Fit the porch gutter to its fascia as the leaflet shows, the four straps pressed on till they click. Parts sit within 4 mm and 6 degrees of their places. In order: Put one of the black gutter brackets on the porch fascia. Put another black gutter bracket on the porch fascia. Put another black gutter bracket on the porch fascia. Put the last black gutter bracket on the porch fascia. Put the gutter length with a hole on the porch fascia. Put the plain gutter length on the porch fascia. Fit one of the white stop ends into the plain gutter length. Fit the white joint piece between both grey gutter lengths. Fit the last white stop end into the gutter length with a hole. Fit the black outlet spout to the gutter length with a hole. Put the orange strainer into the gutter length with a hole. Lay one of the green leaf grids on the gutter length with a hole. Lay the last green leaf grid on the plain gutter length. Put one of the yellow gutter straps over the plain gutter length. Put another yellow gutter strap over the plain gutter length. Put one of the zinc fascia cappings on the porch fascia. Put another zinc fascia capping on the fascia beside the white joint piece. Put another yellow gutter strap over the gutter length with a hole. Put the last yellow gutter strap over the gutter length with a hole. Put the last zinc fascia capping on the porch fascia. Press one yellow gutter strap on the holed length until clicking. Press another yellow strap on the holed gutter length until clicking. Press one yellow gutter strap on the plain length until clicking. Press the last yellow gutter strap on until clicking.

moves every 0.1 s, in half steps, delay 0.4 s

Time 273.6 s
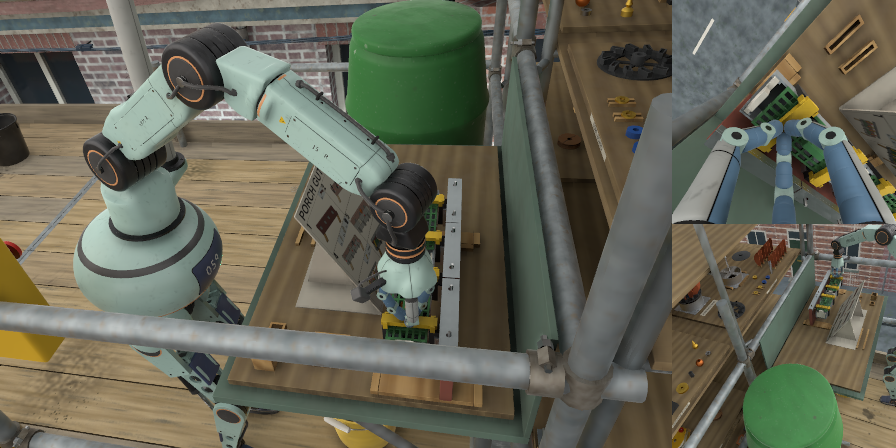C540 R511668389502600499492502600004t500490646i509504645m491505645e443571431

R498544499
R498532499
R500518500
R498506499i506500502m501499501
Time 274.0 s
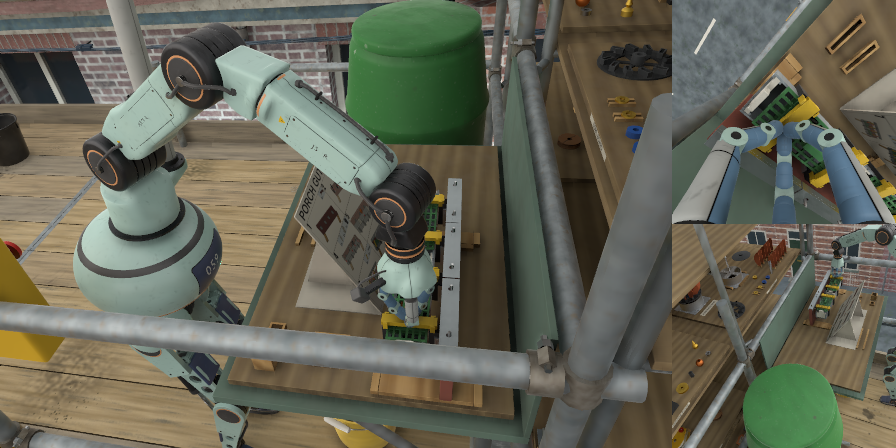C540 R511668389503600498492502600002t500490646i505505645m491506645e443571431

R498504496m501498501
R498504496i504500501
R499504502i503500501
R499506507m500498500
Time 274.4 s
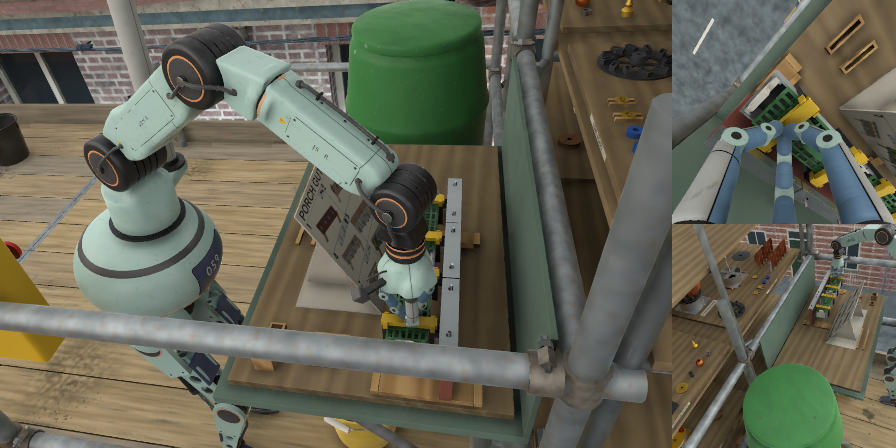C540 R511667389502600499492501600002t500490647i505505645m492505646e442571431

R499508504i500500501m499498500
R498514499m498500500
R498526496m497501500
R498538499i499501501m497503501
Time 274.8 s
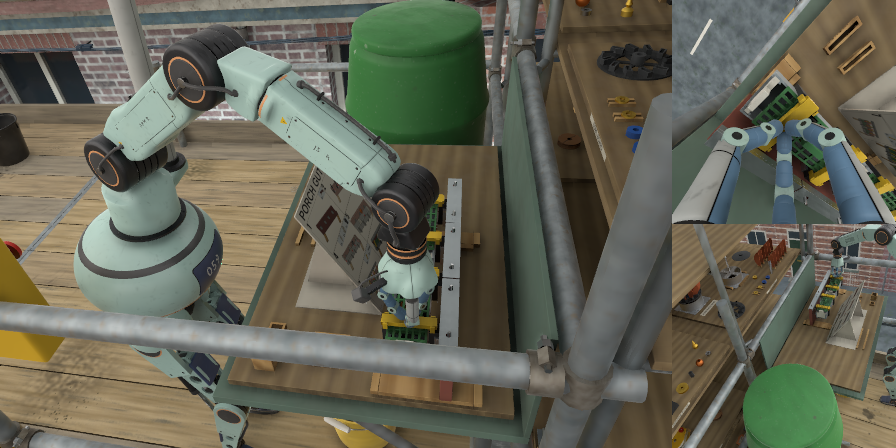C540 R511667389501600500492500600003t500489647i509505646m492504647e443571431

R498548499t500499501m497503501
R498554499i500500501m497504502
R500556500
R500556500
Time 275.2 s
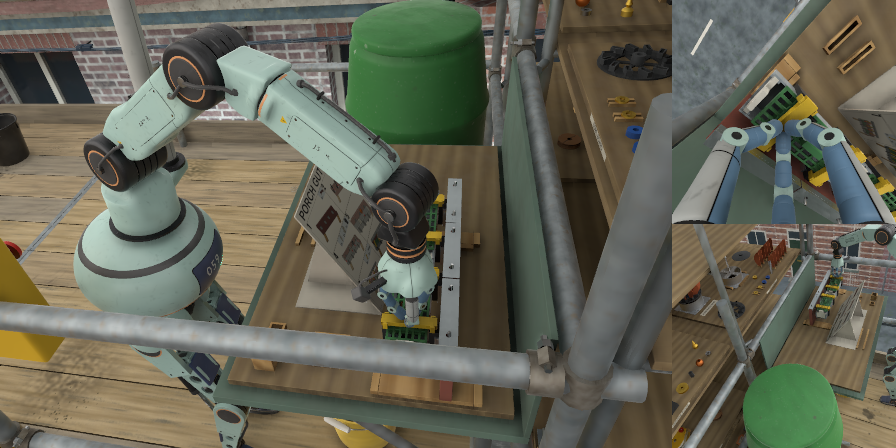C540 R510667389501600499492501600004t500490647i508505646m491504646e443571431

Rm502500501
Rm504499500
R500554500
R500544500t500499501i500500501m505499500
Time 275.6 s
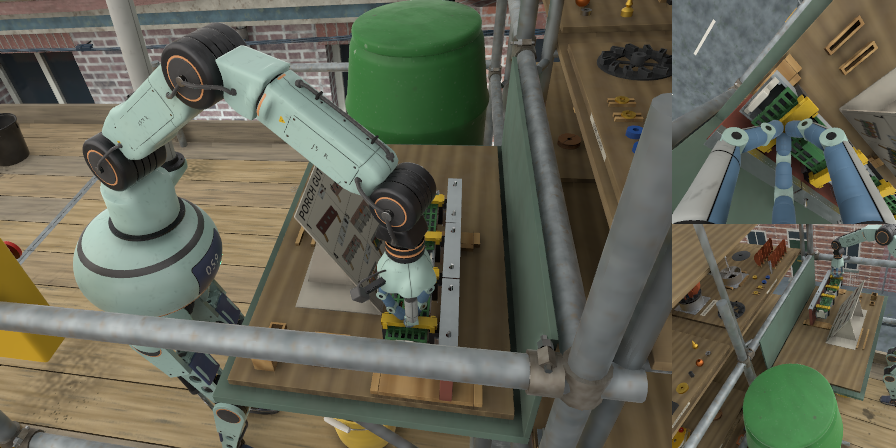C540 R510668389502600498492502600004t500490646i508506645m491505646e443571431

R500530500
R501504498m505500500
R501480498
R500466500m497502501
R497466500m497501501
R498482499
